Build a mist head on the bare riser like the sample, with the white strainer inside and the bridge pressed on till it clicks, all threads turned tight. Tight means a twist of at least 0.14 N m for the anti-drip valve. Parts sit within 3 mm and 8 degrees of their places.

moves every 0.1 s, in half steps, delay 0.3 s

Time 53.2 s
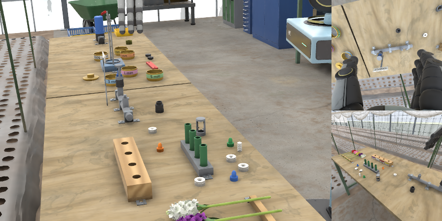C520 R464579700500600500500500400153t500408676i530590678m500590678r470590678e563451690

hold
R506506496500498500500t500503500i500497500m500497500r500497500
R512514489500494500500t500507500i500493500m500493500r500493500
R522528478500484500500t500510500i500490500m500490500r500490500
R535544465498472499500t500510499i500490499m500490499r500490499
R550566451496456499500t500509499i500490499m500490499r500490499
R556582445496444499500t500507500i500490500m500490500r500490500
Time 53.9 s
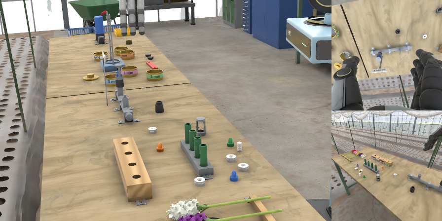C520 R465581699500600500503500400149t500413677i530584679m500584679r470584679e563451690

R554596444496434499500t500507500i500490500m500490500r500490500
R548606451496430499500t500507500i500489500m500489500r500489500
R537616464496432499500t500507500i500489500m500489500r500489500
R525622477496434499500t500508499i500489500m500489500r500489500
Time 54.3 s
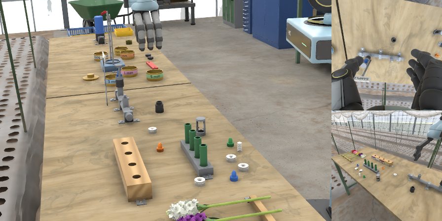C520 R476596689501600498536498407125t500423676i530571678m500571678r470571678e563451691

R513616485497444497500t500508499i500489500m500489500r500489500
R506602496497454497500t500509500i500489500m500489500r500489500
R503576499498470499500t500509500i500489500m500489500r500489500
R500550500499486502500t500510500i500488500m500488500r500488500
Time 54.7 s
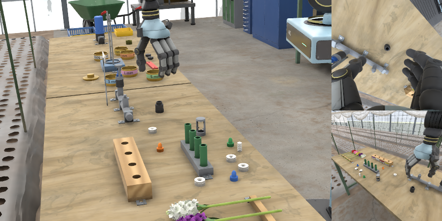C520 R483620682504600497576495435103t500432676i530558678m500558678r470558678e554459697

R500526500t500511500i500488500m500488500r500488500
R500510500500500500500t500510500i500488500m500488500r500488500
Rt500510500i500495500m500495500r500495500
Rt500511500i500495500m500495500r500495500
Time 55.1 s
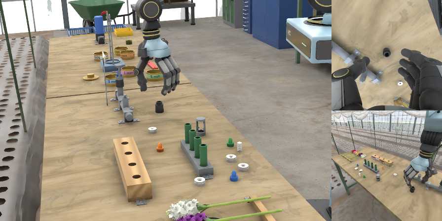C520 R483634682505600497586494450079t500442676i530544678m500544678r470544678e544470702

Rt500511500i500496500m500496500r500496500
Rt500512500
Rt500504500
Rt500514496i500492498m500492498r500492498
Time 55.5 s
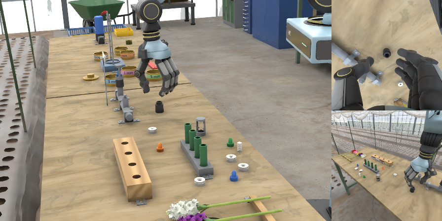C520 R483635682505600497586494450059t500454676i530536678m500536678r470536678e543471702

Rt500502500i500499500m500499500r500499500
Rt500503500i500499500m500499500r500499500
Rt500497501i500502501m500502501r500502501
R500504500t500502501i500500501m500500501r500500501
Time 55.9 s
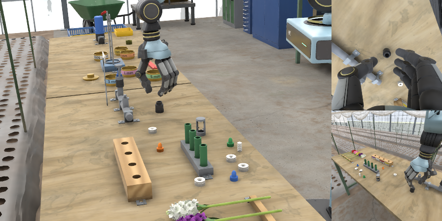C520 R483635682505600497586494450041t500465675i530530677m500530677r470530677e543471702

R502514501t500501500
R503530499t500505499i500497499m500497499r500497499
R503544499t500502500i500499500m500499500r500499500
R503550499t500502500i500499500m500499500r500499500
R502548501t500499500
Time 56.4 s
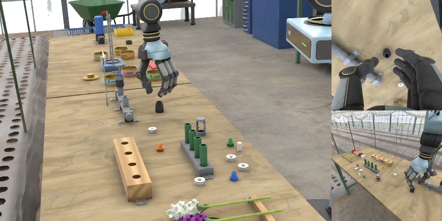C520 R483636682505600497586494450042t500466676i530531678m500531678r470531678e542471702

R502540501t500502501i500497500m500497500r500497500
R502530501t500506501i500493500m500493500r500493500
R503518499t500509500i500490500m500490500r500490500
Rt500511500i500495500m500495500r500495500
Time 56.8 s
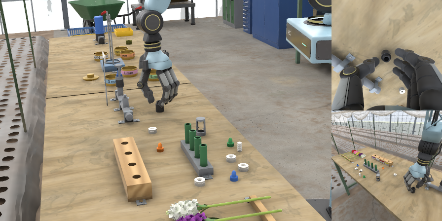C520 R484646682505600497586494450039t500468675i530529678m500529678r470529678e537477702

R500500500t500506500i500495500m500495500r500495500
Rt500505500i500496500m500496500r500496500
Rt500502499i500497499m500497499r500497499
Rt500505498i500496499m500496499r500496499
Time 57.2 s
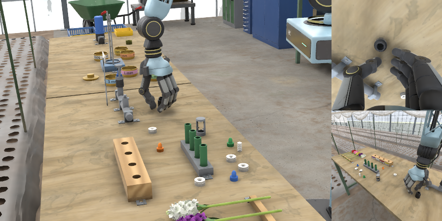C520 R484650682505600497586494450023t500475676i530521678m500521678r470521678e534480702

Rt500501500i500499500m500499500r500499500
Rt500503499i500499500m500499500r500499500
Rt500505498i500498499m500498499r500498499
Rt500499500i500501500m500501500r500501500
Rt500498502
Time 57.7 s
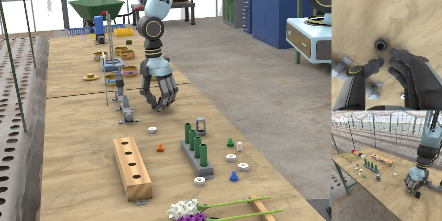C520 R484650682505600497586494450011t500482674i530516677m500516677r470516677e534480702

Rt500497502
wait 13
R498500499t500496500i500504501m500504501r500504501
R496500501t500492500i500507501m500507501r500507501
R494500504t500490500i500510500m500510500r500510500
R493500508t500488500i500511500m500511500r500511500
R491500509t500489500i500510500m500510500r500510500
R491500509i500507500m500507500r500507500
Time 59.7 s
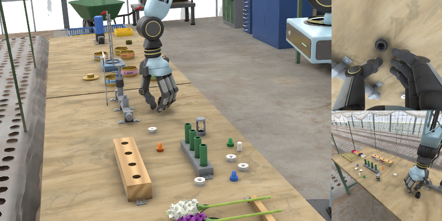C520 R483650682505600497586494450023t500476676i530522678m500522678r470522678e534480702

R494502513t500496500
R499502516
R504500520
R508498522e505496504
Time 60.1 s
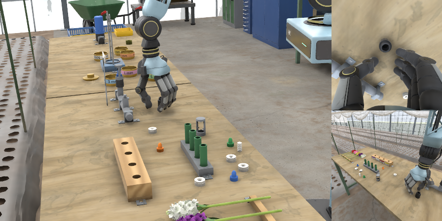C520 R481650684505600497586494450045t500465676i530533678m500533678r470533678e534481703

R513500525e506494506
R515500526t500502500i500498500m500498500r500498500e509496511
R515500526i500499500m500499500r500499500e509496516
R513500523t500505499i500498500m500498500r500498500
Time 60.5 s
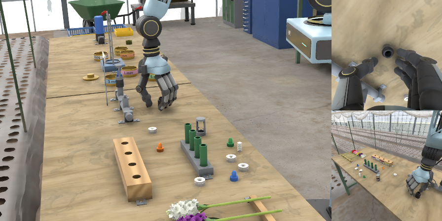C520 R482650688505600497586494450047t500464676i530534678m500534678r470534678e535481705

R511500518t500503500i500497500m500497500r500497500
R508500513t500506500i500494500m500494500r500494500
Rt500508500i500491500m500491500r500491500
Rt500510500i500490500m500490500r500490500
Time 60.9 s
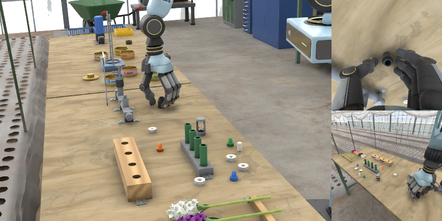C520 R485650693505600497586494450043t500467676i530532678m500532678r470532678e537480708

Rt500501500i500499500m500499500r500499500
Rt500504499i500499499m500498499r500499499
Rt500506498i500498499m500497499r500498499
Rt500508498m500496499
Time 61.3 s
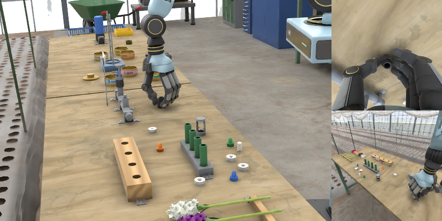C520 R486650695505600497586494450027t500474676i530523678m500524679r470523678e537480709

Rt500506498m500496499
Rt500506498i500497499m500494498r500497499
Rm500493498
Ri500498500r500498500
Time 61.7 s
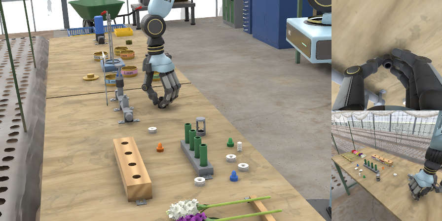C520 R486650695505600497586494450025t500477675i530522677m500525678r470522677e537480709

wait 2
R500488500m500492498
R498470499500498500500
R491442495500492500500
R481420487500484500500
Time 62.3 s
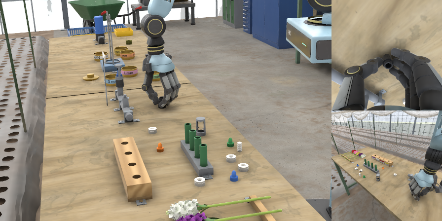C520 R486650695505600497586494450025t500477675i530519677m500525678r470519677e537480709

R459408471500472500500
R437410454500460500500
R415428440500454500500
R404450434501454498500
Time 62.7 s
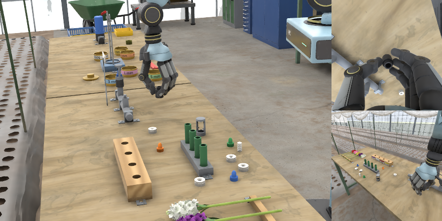C520 R483637693505600497590494457025t500477675i530519677m500525678r470519677e543474709

R408470435501460498500
R420480444500470500500
R444486460499482502500
R464490475499492502500
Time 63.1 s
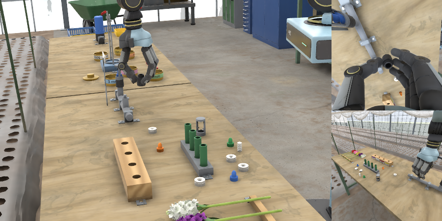C520 R466623680506600500599494487025t500477675i530519677m500525678r470519677e542473706

R483496488
hold
hold
hold
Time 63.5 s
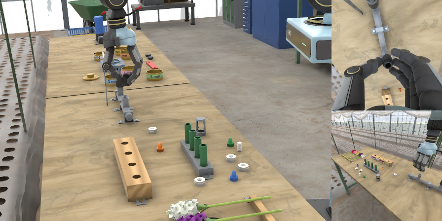C520 R456621672507600500600493499025t500477675i530519677m500525678r470519677e536478702

hold
hold
hold
R499510504501500498500
R496522507499500496500
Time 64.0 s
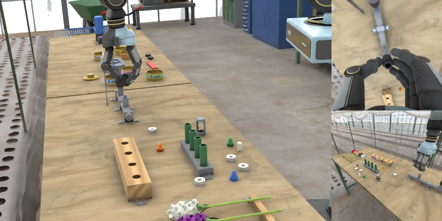C520 R455621672506600500600494499025t500477675i530519677m500525678r470519677e536479702

R493534508499500496500
R493540508499500496500
R494534504
R497526503
R499518502
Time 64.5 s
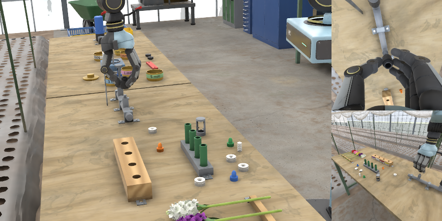C520 R454625673508600500600492498025t500477675i530519677m500525678r470519677e533482703

R502514501
hold
R500504500
hold
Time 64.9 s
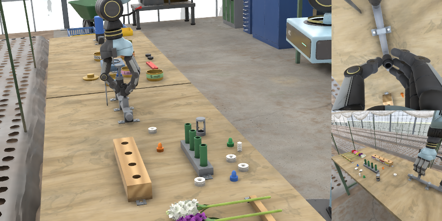C520 R454630674509600500600491499025t500477675i530519677m500525678r470519677e530487703

hold
R501502503500544500500t500506499i500499500m500490498r500499500
R503502503500588500500t500508498i500497499m500489497r500497499
R503502503500608500500t500509498e503478465
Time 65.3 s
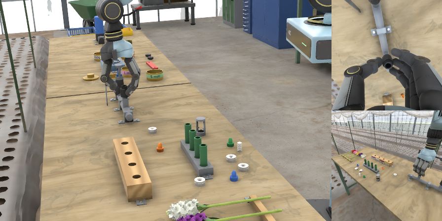C520 R454631674509600500600491499024t500478675i530519677m500525678r470519677e530487703

R503502503500610500500t500509497i500497499m500488496r500497499
R506502502500612500500
R506502502500612500500t500509497m500487496
R506502500500612500500
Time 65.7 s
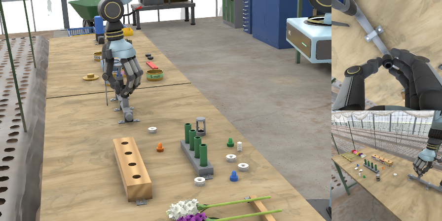C520 R454631674508600495587491452024t500478675i530517676m500525678r470517676e530484699

R505502497500612500500
R505502497500610500500
R505502497500610500500
R504502495500612500500
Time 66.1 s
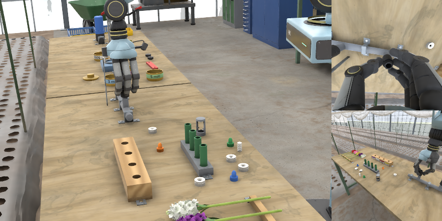C520 R455632675501600491517490402024t500478675i530515676m500525678r470515676e532478690

R502502494500612500500
R502502494500608500500
R500502494500606500500e498496411
R500502494500604500500
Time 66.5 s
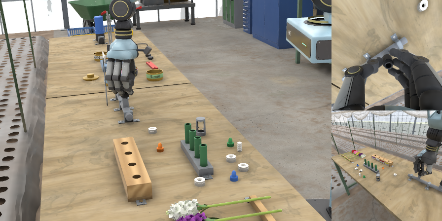C520 R455632675495600492451490414023t500478675i530515676m500525678r470515676e533475681

R498502493502602501500
R497502495502600501500
R497502495500600500500
R495502496500600500500
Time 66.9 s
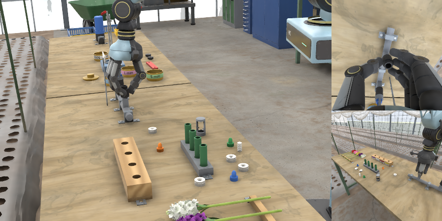C520 R455632674491600496404490472023t500478675i530515676m500525678r470515676e534473664

R495502496502598501500
R495502496502596501500
R494502498502596501500
R494502498500596500500
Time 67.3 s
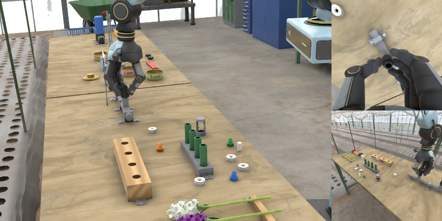C520 R455632673491600503410491542023t500478675i530515676m500525678r470515676e533476647

R494502500500596500500
R496502501502596501500e491550434
R496502501502596501500
R496502501502596501500
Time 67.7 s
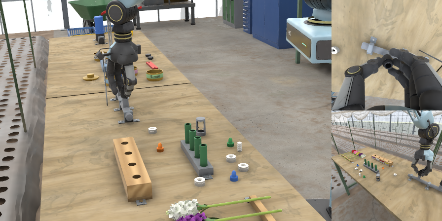C520 R455632673496600508457491590023t500478675i530515676m500525678r470515676e532483632

R497502503498588499500t500505499m500492498
R499502504496566501500t500501500m500498500
R501500504494536504500t500499500i500501500m500501500r500501500
R501502503494500504500e501492511
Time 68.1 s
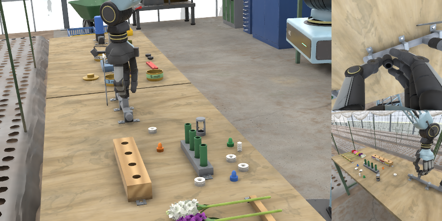C520 R454632673502600509524491597023t500478675i530515676m500525678r470515676e531492620

R502502501495464503500t500499499i500502500r500502500e501482523
R501502503496432501500i500502500m500501500r500502500
R503500503496414501500t500496500i500505500m500504500r500505500
R504500501496406499500t500492500i500509501m500506499r500509501
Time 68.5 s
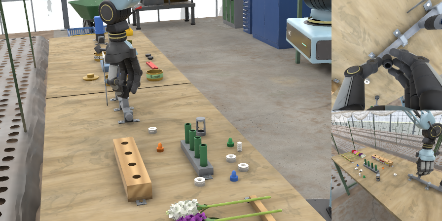C520 R454632673502600505550495586027t500476676i530516676m500526679r470516676e530494620

R502500501496406499500t500492501i500509502m500504500r500509502e502470549
R500498500498404499500i500507502m500501500r500507502
R501500503498404499500t500498500i500504501m500498500r500504501
R502498501498402499500t500501500i500503500r500503500
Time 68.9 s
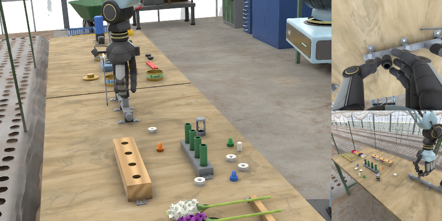C520 R454632674500600503497497600034t500472675i530521676m500530678r470521676e530487629

R502500501499398497500t500501500
R500500500499396497500i500501500r500501500
R500500500498398499500e501486553
R499500502498398499500
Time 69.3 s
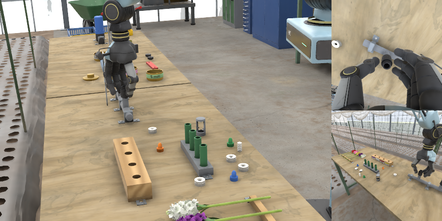C520 R455632674499600501433499575039t500468676i530528678m500530678r470528678e530482640

R500498500500394500500
R500500500500392500500
R502500501501392498500
R499500502501392498500
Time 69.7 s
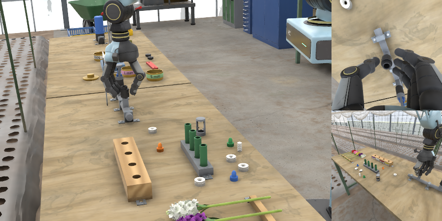C520 R454632674499600500400499510038t500468676i530529678m500529678r470529678e530479651

R498500499498392499500
R500500500498392499500e501498553
R501500503500392500500
R501500498500392500500
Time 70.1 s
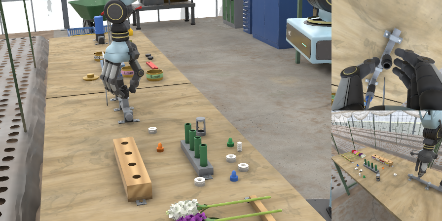C520 R454632674500600501423500436038t500469676i530529678m500529678r470529678e531477663

R500500500500392500500
R499500502500392500500
R500500500500392500500
R500500500500394500500
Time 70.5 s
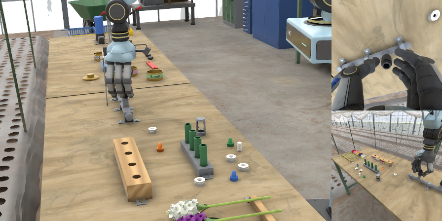C520 R454632673500600500490500400038t500469676i530529678m500529678r470529678e531477674

R500500500500394500500
R502500501501396498500t500503500i500498500m500497500r500498500e502512549
R502500501501402498500t500505500i500495500m500495500r500495500
R500500500498416499500t500505500m500495500
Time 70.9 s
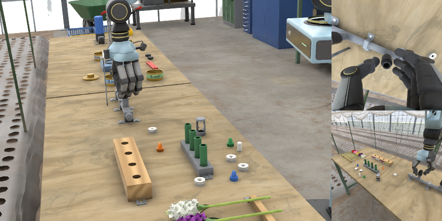C520 R454632674500600500563500422038t500469676i530529678m500529678r470529678e532478686

R500500500498434499500t500505500i500495500m500495500r500495500
R500500500500454500500t500505500i500495500m500495500r500495500
R499500497500476500500t500503499i500499500m500498499r500499500
Rt500507497i500498499m500496498r500498499
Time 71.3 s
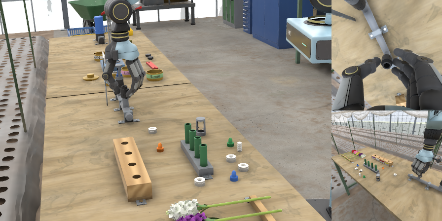C520 R454632674500600500598500481030t500472676i530525678m500525678r470525678e532480696

Rt500511495i500497498m500493497r500497498
hold
R502500501500516500500t500511497i500496499m500491498r500496499
R502500501500556500500t500510497
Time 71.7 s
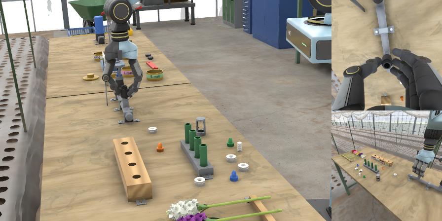C520 R454632674500600500600500503027t500475676i530522678m500525678r470522678e532482699

R502498501500592500500
R503500499500608500500e497482440
R503500499500610500500m500490497
R503498499502610501500
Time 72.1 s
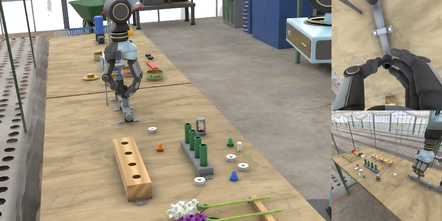C520 R454632674500600500599500487025t500476675i530518676m500525678r470518676e532481697

R501500498502610501500
R501500498502610501500
R501498498500608500500
R501498498500608500500
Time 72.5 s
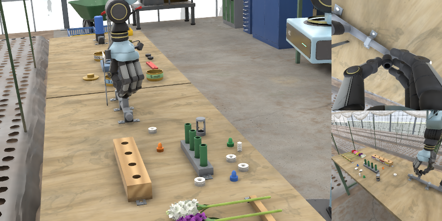C520 R454632674500600500562500422025t500476675i530517676m500525678r470517676e532478686

R501498498500610500500
R501498498502610501500e497498434
R499498497502610501500
R499498497502608501500
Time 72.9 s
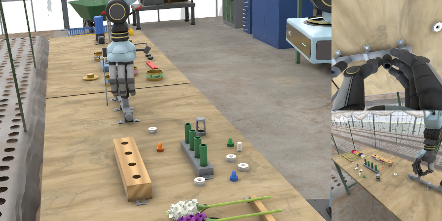C520 R455632674500600500490500400025t500476675i530517676m500525678r470517676e531477676

R499498497502608501500
R499498497502608501500
R498498499499610502500
R498498499499610502500e497512440
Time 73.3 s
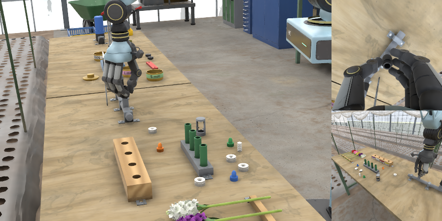C520 R455632674500600500423500436025t500476675i530517676m500525678r470517676e531477664

R498498499500608500500
R498498499502608501500
R498498499502608501500
R498498499500606500500
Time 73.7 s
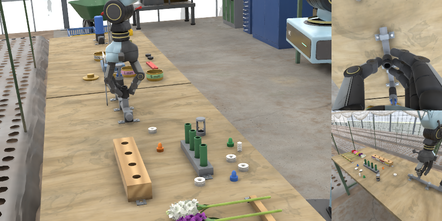C520 R455633674500600499400500509025t500476675i530517676m500525678r470517676e530479652

R498498499500604500500
R497498501500602500500t500510497m500489497
R497498501502602501500e498528444
R499498502502600501500
